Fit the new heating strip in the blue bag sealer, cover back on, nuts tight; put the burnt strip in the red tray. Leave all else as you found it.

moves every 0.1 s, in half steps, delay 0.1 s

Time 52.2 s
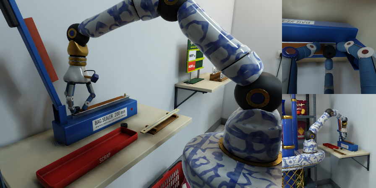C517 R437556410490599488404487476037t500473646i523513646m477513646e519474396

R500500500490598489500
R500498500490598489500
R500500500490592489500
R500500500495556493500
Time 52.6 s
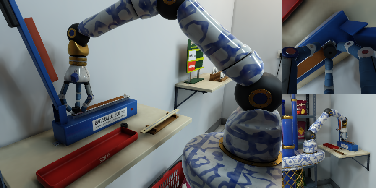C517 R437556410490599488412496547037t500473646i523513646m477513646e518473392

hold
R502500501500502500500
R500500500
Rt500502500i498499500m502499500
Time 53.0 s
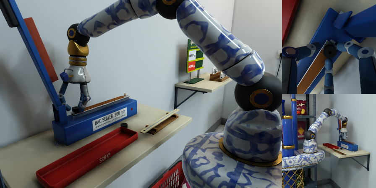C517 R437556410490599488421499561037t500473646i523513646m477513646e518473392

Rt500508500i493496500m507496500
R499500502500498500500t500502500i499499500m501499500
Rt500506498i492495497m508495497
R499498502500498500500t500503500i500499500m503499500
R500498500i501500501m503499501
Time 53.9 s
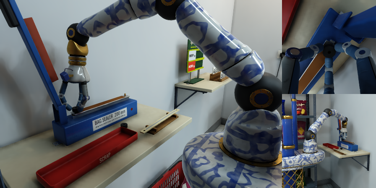C517 R437556410490599488419499558023t500480646i518510646m484509645e518473392

R502500501508412511500t500509496i488493494m511494494
R501498503510394511500i488492493m512494494
R501498503511390514500t500510496i486490492m515493493
R502498501511390514500t500511495i484488490m517492491
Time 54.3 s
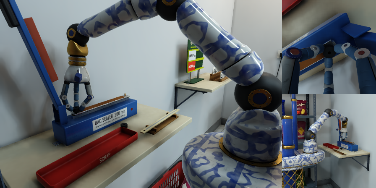C517 R437556410490599488401490497022t500481645i516511646m484508645e519474396

R502498501511390514500t500512495i483488490m518492490
R499500502511390514500i484487490
R502498501511392514500
R502498501511392514500m519492489
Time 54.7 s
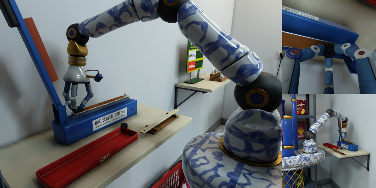C517 R437556410490599488444485419021t500482645i516511645m483509646e520475401

R502498501511390514500
R502498501511390514500
R502498501510390516500
R502498501510390516500i487486491m521492487
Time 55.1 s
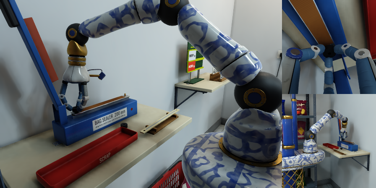C517 R437556410491599488514490401021t500482645i515511645m483509646e521477406

R501498503511392514500
R502498501511392514500
R501498503509398513500i488488493
R501498503505436509500
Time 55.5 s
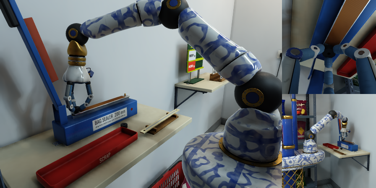C517 R437556410490599489582501442021t500481646i515509644m483509646e522480411

Ri488491494
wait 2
Rt500506497i494495497m511496494
Rt500499500i500499500m501500500
R501498503500504500500i501500500m499500500
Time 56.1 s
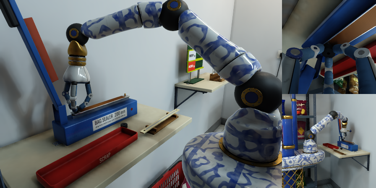C517 R437556410490599488591504459022t500481646i515508644m483509646e522480411

R501500503498512499500t500498500i502501500m499501500
R500500500495544496500t500498500i502501500m500501499
R500500500492580489500t500497500i503501500m499501499
R501500498490596489500t500497500i502501500m498500499
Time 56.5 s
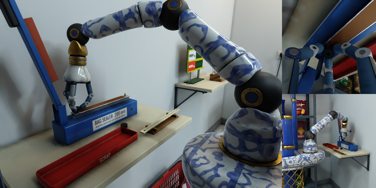C517 R437556410490599488579501439027t500478646i517509644m480512647e522479409

R500500500490598489500i501500500
R500498500490596489500
R498498499491596487500t500499500i501501501m499501500
R501500498491596487500t500499500i502502501
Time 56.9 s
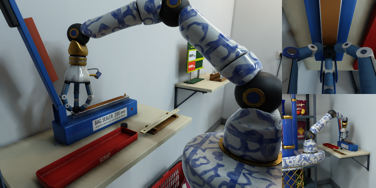C517 R437556410490599488517490402031t500476646i518510644m478511646e521477405

R500500500490598489500t500499500i503503502
R500500500490598489500m499501500
R500500500491598487500t500499500
R500498500491596487500t500499501i502501501
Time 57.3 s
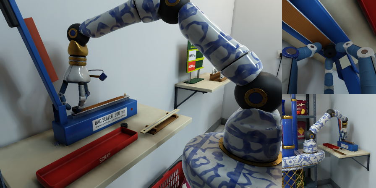C517 R437556410490599488446484417035t500475646i521512646m477513646e520475400

R500498500490598489500
R500500500490598489500
R501500498490596489500
R500500500490598489500
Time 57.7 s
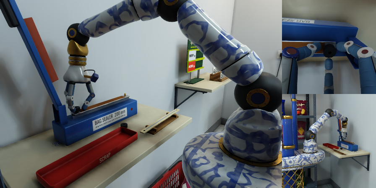C517 R437556410490599488404487476037t500474647i523513646m477513646e519474396

R500500500490598489500
R500500500490598489500
R500498500490590489500
R500498500495556493500
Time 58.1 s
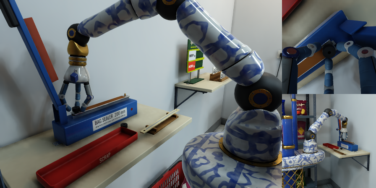C517 R437556410489599488412496547037t500474647i523513646m477513646e518473392

R500500500497520496500
hold
hold
R501500498502498501500t500503500i498499500m502499500
